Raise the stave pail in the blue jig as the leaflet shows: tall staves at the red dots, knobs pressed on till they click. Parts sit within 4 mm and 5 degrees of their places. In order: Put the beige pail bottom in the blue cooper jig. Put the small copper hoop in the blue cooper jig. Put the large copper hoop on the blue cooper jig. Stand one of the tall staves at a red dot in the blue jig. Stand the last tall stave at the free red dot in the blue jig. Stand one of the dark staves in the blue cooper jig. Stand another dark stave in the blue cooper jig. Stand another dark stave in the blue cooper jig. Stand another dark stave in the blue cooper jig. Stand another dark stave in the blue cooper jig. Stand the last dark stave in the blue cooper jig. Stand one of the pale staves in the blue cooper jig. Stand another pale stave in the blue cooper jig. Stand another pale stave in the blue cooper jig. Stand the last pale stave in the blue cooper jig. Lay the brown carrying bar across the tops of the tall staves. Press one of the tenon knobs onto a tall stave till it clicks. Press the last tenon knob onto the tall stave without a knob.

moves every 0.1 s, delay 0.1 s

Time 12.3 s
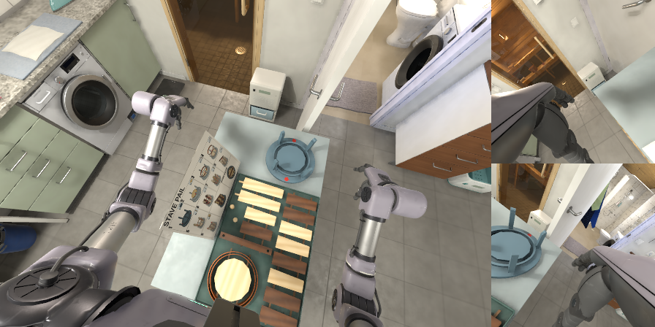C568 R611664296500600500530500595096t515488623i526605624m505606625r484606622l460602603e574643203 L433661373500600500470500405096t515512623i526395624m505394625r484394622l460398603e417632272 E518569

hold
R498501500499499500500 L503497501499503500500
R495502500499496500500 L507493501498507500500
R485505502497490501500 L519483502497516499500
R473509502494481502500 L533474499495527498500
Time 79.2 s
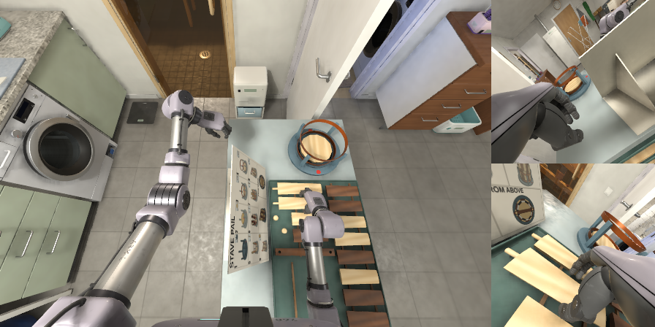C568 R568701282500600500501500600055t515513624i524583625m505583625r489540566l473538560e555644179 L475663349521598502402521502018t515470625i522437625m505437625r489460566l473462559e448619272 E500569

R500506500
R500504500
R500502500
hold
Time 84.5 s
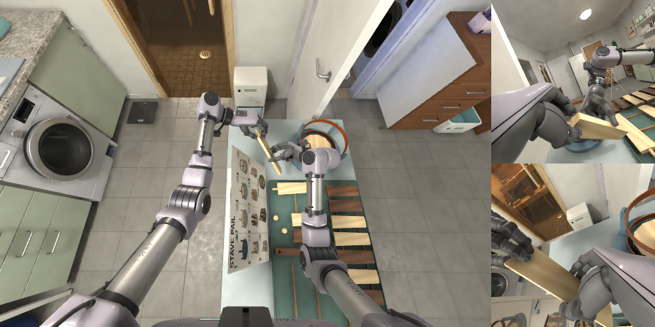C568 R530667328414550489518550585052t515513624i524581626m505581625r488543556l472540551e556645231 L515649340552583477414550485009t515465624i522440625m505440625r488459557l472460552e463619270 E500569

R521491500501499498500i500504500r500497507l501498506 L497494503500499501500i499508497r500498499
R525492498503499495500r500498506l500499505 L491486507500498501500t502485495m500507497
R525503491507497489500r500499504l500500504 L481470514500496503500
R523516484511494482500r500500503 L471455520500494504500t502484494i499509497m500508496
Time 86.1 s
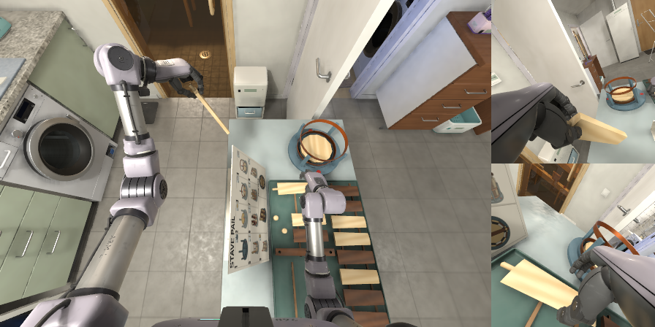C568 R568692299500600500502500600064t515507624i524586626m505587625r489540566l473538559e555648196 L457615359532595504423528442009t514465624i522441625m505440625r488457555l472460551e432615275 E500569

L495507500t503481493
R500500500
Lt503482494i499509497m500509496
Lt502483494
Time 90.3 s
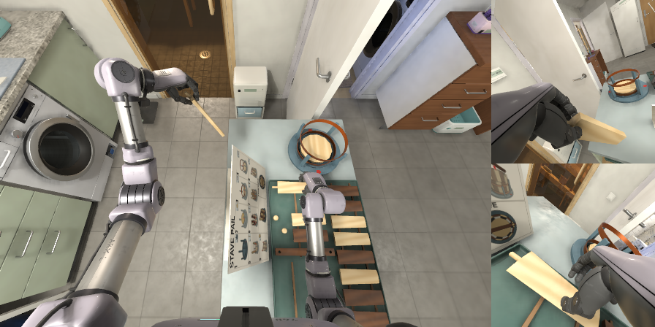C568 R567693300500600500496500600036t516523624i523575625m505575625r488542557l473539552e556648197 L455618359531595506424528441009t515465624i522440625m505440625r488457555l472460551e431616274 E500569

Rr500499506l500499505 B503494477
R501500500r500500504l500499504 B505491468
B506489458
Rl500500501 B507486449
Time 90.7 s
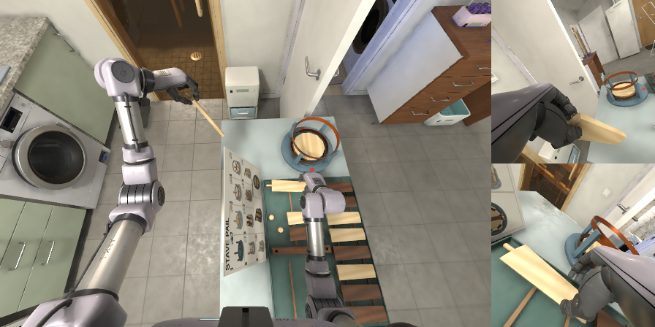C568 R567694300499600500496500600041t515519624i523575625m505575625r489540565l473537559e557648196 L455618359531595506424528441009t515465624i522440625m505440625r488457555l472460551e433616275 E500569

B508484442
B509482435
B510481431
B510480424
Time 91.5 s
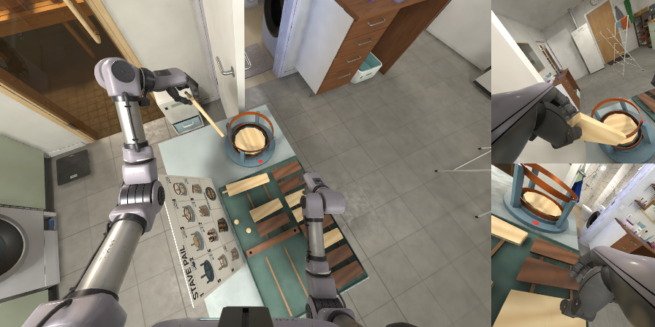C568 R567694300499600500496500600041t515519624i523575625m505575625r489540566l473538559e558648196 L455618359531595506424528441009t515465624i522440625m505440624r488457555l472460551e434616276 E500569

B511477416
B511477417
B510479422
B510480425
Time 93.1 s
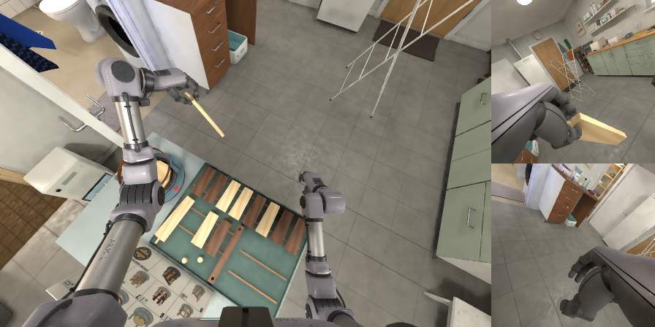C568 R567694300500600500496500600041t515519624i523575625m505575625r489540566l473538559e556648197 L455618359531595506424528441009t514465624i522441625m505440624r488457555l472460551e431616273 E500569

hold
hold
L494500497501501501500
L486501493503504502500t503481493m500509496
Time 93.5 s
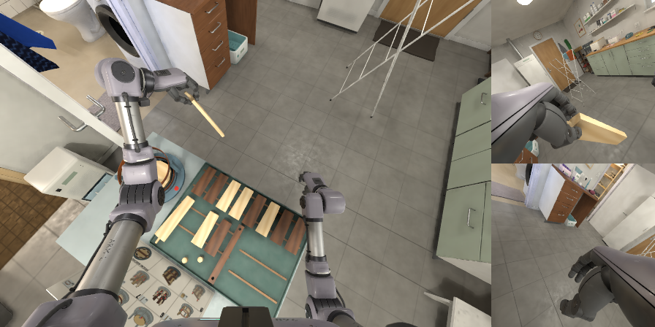C568 R567694300500600500496500600041t515519624i523575625m505575625r489540566l473538559e556648197 L455618359531595506424528441009t514465624i522441625m505440625r488457555l472460551e430617273 E500569

L469502484508509505500t503482494
L455502474512513509500
L446501464513518512500
L448500459513521513500t502483494i499510496m500508496
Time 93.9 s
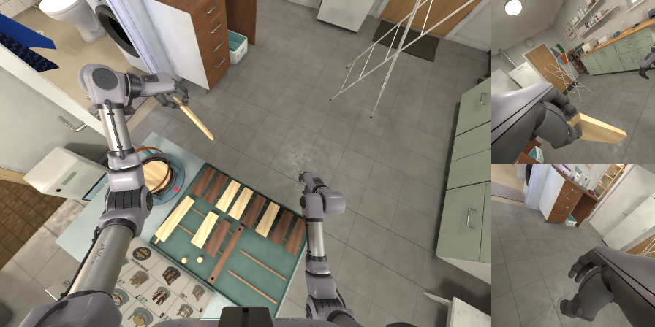C568 R567694300499600500496500600041t515519624i523575625m505575625r489540566l473538559e556648197 L440619351523596515414527456009t515465624i522441625m505440625r488457555l472460551e414619265 E500569

L451497454514525514500
L456495449513527515500i499509497
L463494446510529515500
L470493445508531514500
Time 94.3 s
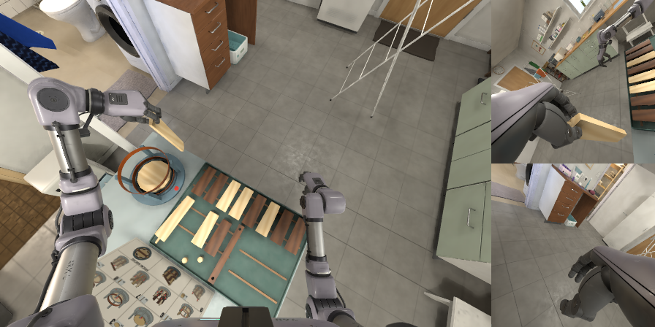C568 R567694300499600500496500600041t515519624i523575625m505575625r489540566l473538559e556648197 L420617331510595528401512494009t515465624i522441625m505441625r488457555l472460551e390614249 E500569

L477493444506532513500
L482496446503531512500
L489505458501525509500
L495516472499516505500
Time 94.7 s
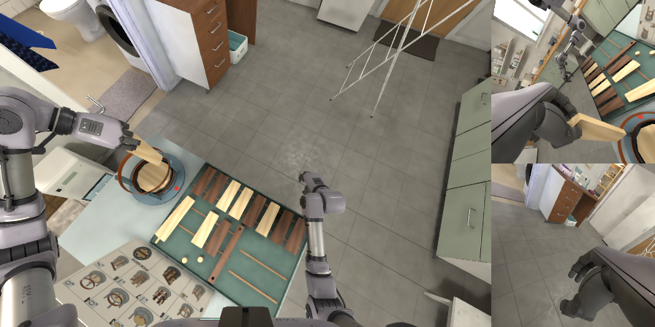C568 R567694300499600500496500600041t515519624i523575625m505575625r489540566l473538559e556648197 L411615309505594533408492537009t515465624i522441625m505441625r488457555l472460551e374603235 E500569

L500527486499508502500t502484495
L501533494
L502536498499501499500
L502534499499500498500
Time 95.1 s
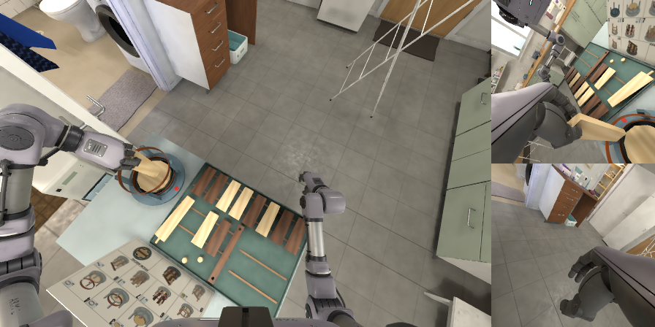C568 R567694300500600500496500600041t515519624i523575625m505575625r489540566l473538559e556648197 L410627304506595532412490547009t515465624i522441625m505441624r488457555l472460551e374607229 E500569

L502533499499500498500m500507497
L502530499499500498500t502485495
L501522499i499508497m500506498
L501511499499500499500
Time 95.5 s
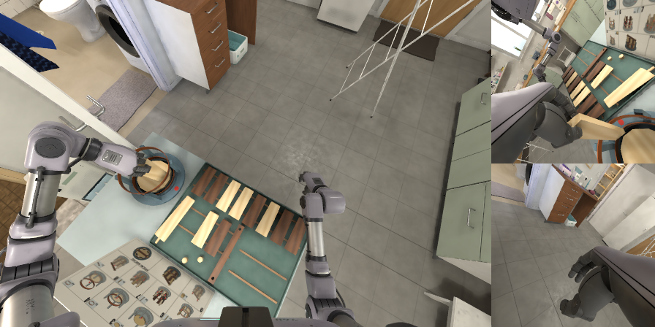C568 R567694300500600500496500600041t515519624i523575625m505575625r489540566l473538559e556648197 L412641303509595530412494547009t515465624i522441625m505441624r488457555l472460551e378614227 E500569

L500503500
hold
hold
Lt501486495
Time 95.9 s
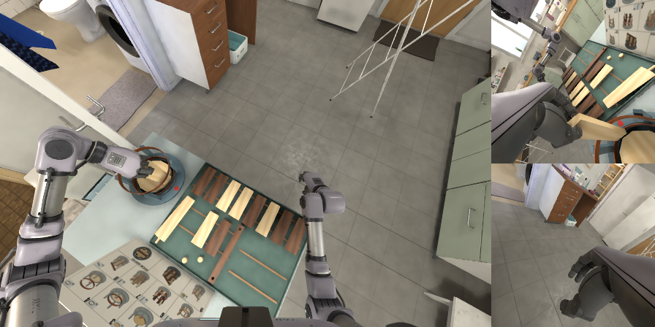C568 R567694300500600500496500600041t515519624i523575625m505575625r489540566l473538559e556648197 L412642303510595530412494547010t515465624i522441625m505441625r488457555l472460551e379614227 E500569

L500500499
L500504498500500502500
L500509497499500503500t502486495
L500510498
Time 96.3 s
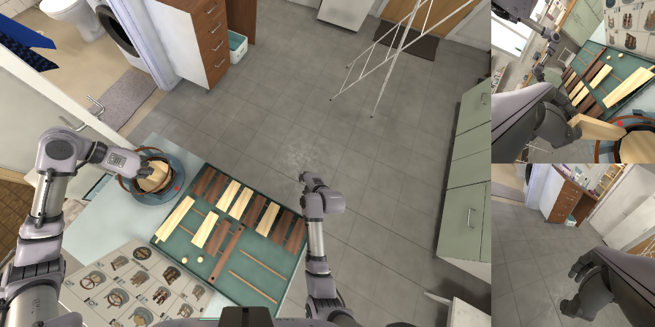C568 R567694300500600500496500600041t515519624i523575625m505575625r489540566l473538559e556648197 L412643303508595530412493547010t514466624i522441625m505440625r488457555l472460551e380616226 E500569

L500509499t502484495m500507497
L503507498i499509497
L506506497t502483494m500508496
L503506498
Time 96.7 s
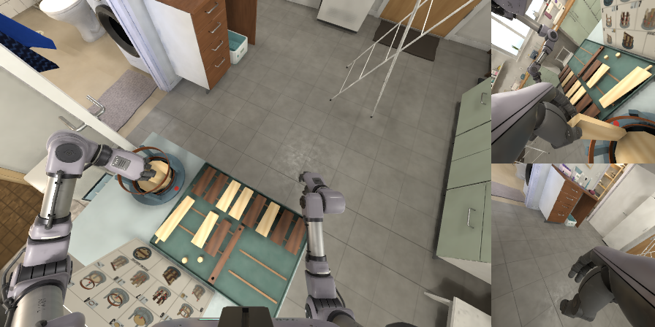C568 R567694300500600500496500600041t515519624i523575625m505575625r489540566l473538559e556648197 L412647302507595529412492547009t514465624i522441625m505441625r488457555l472460551e381618225 E500569

L499507500
L498509501500500501500t502484495m500507497
L500510500501500502500
L504513499501500503500
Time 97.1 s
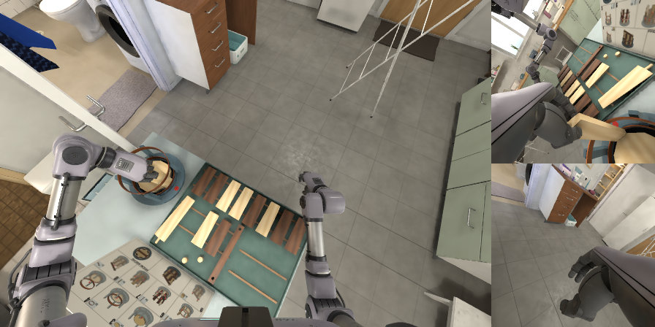C568 R567694300500600500496500600041t515519624i523575625m505575625r489540566l473538559e556648197 L412651302506596529412492547009t515465624i522441625m505441625r488457555l472460551e383620225 E500569

L505513497501500503500
L504509498
Lt502485495i499508497m500506497
hold
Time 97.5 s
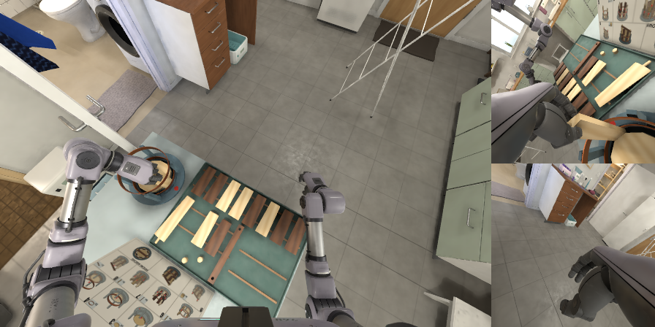C568 R567694300500600500496500600041t515519624i523575625m505575625r489540566l473538559e556648197 L414655301504595530413488547009t514465624i522441625m505441625r488457555l472460551e386623224 E500569

hold
Lt501489497i500506498m500505498
L500500500t500496499i500502499m500502499
Lt500501500i500499500m500499500
hold
Lt500501500i500499500m500499500
L500498500i500499500m500499500
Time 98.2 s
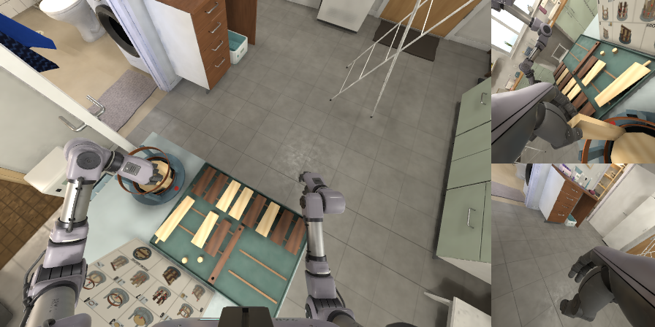C568 R567694300500600500496500600041t515519624i523575625m505575625r489540566l473538559e556648197 L414655301503595530413488547013t514468625i522440625m505439625r488457555l472460551e386623224 E500569

L501488499t500503500i500497500m500497500
L502476499t500507499i501493500m500494500r500501503l500501502
L503465499t501510500i501490501m500490501r500501505l500501504
L504462498t501511500i501488501m500488501r500501505l500501504
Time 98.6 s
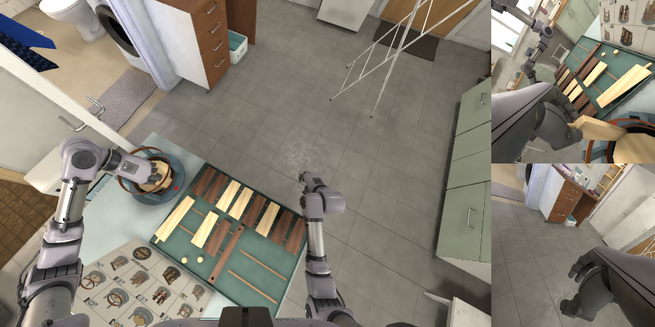C568 R567694300500600500496500600041t515519624i523575625m505575625r489540566l473538559e556648197 L414648301503595530413488547022t514472624i522435625m505435625r488457557l472460552e382618225 E500569

L503472498t501511500i501488500m500488500r500501505l500501505
L502484499t500509500r500501505l500501504
Lr500502504l500501504
L500499500r500501503l500501502
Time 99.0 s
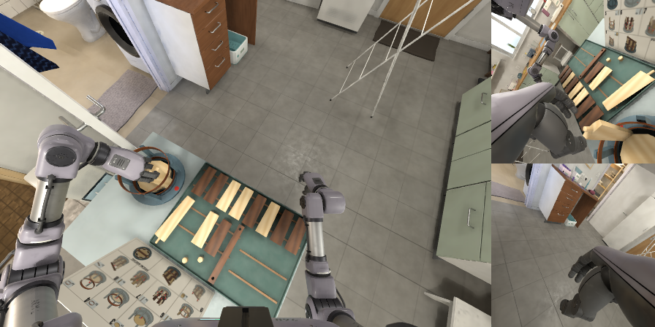C568 R567694300500600500496500600041t515519624i523575625m505575625r489540566l473538559e556648197 L416638300503595530413488547048t515484624i523421625m505422625r489459564l473462558e378614226 E500569

hold
hold
L500500500 B500501501
B498504506
B493511517
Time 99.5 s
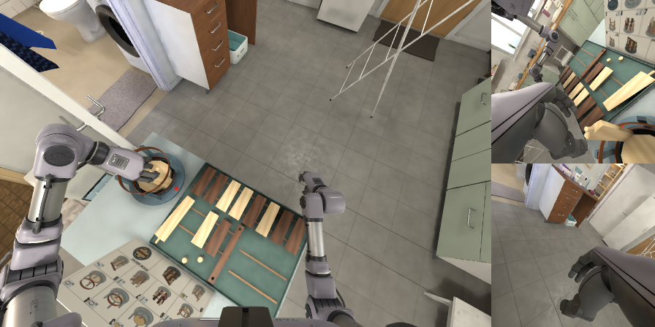C568 R567694300500600500496500600041t515519624i523575625m505575625r489540566l473538559e556648197 L416638300504595530413488547050t515486624i523421625m505421625r489460566l473462559e377614225 E500569

B488519530
B483528543
B479534553
B475539562
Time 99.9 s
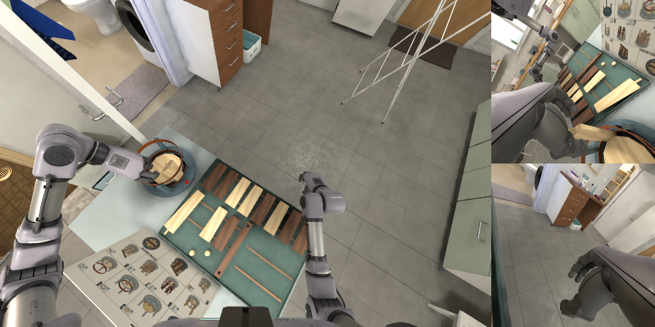C568 R567694300500600500496500600041t515519624i523575625m505575625r489540566l473538559e554648197 L415638300503595530413488547050t515486624i523421625m505421625r489460566l473462559e375613222 E500569

B472544570
B469547575
B467550579
B467550580
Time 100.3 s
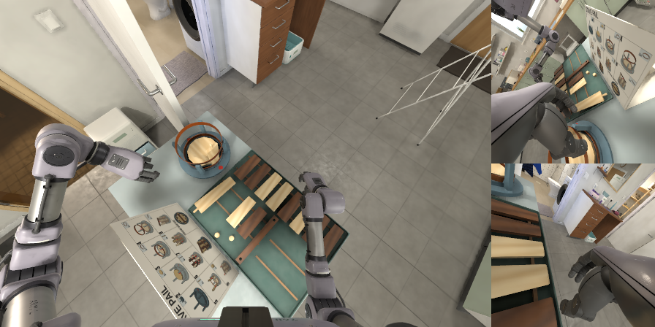C568 R567693301500600500496500600041t515519624i523575625m505575625r489540566l473538559e553648197 L415637300504595530413488547050t515486624i523421625m505421625r489460566l473462559e374613221 E500569

B468550579
B468547576
B470544571
B474540564
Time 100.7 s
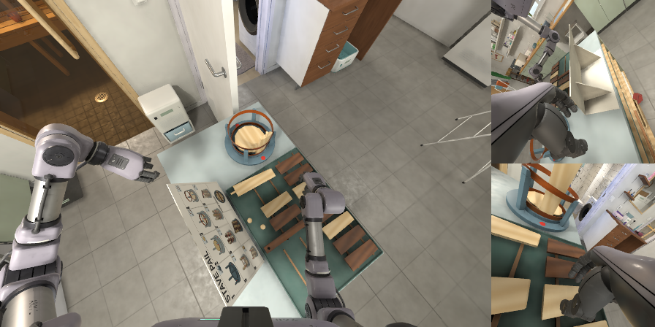C568 R567694300500600500496500600041t515519624i523575625m505575625r489540566l473538559e554648197 L415637300504595530413488547050t515486624i523421625m505421625r489460566l473462559e375613221 E500569

B479534554
B483528545
B487521533
B492513520
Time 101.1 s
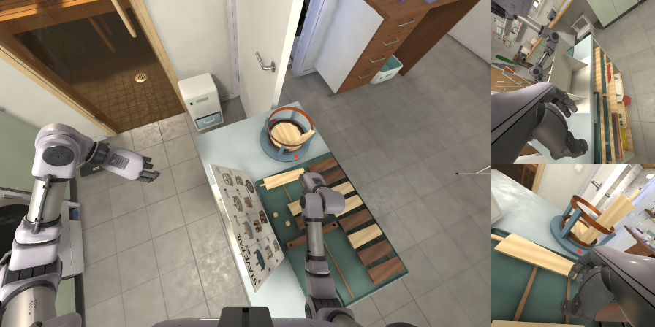C568 R567694300500600500496500600041t515519624i523575625m505575625r489540566l473538559e555648197 L415637300504595530413488547050t515486624i523421625m505421625r489460566l473462559e377613224 E500569

hold
hold
hold
hold
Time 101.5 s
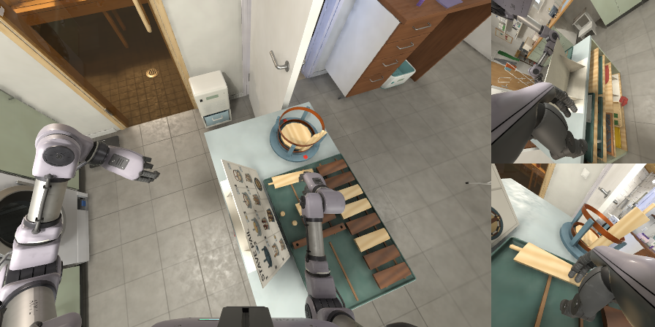C568 R567693300500600500496500600041t515519624i523575625m505575625r489540566l473538559e556648197 L416638300504595530413488547050t515486624i523421625m505421625r489460566l473462559e378614226 E500569

hold
hold
hold
R498500504500498500500t500498500i500502500m500502500
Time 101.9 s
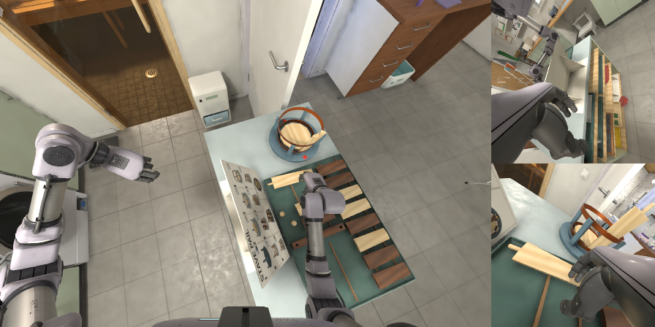C568 R567694300500600500496500600041t515519624i523575625m505575625r489540566l473538559e556648197 L415638300504595530413488547050t515486624i523421625m505421625r489460566l473462559e378614226 E500569

R495499511500495500500t500494500i501506500m500506500
R489498525500489500500t500491500i501509500m500509500
R485497534500485500500t500490500i501509500m500510500
R487496529500487500500m500506500
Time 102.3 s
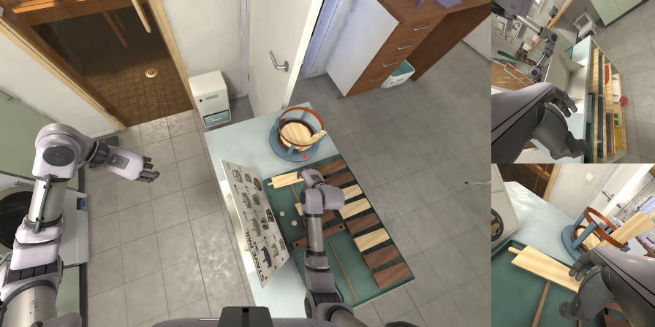C568 R564693307500600500485500599055t515512624i524582625m505582625r489540566l473538559e556649207 L415638300503595530413488547050t515486624i523421625m505421625r489460566l473462559e378614226 E500569

R493497516500492500500t500497500
R497499505i500501500
hold
R500500500
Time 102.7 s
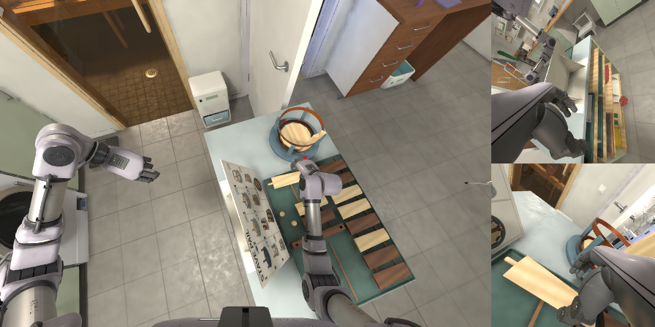C568 R561692313500600500475500597063t515507624i524586625m505586625r489540566l473538559e555648212 L415638300503595530413488547050t515486624i523421625m505421625r489460566l473462559e378614226 E500569

hold
hold
hold
R500506499t500502500
